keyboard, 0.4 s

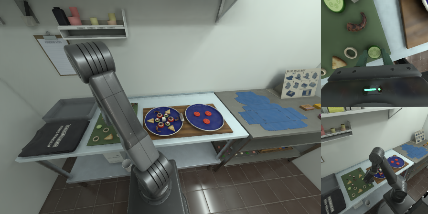R -235 681 449, 0 100 0, 98 0 -22, 41. Base. Head -7 42. Camera 718, 0 67 74, 100 0 0

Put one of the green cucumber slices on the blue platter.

> d39 r52 w10 x2
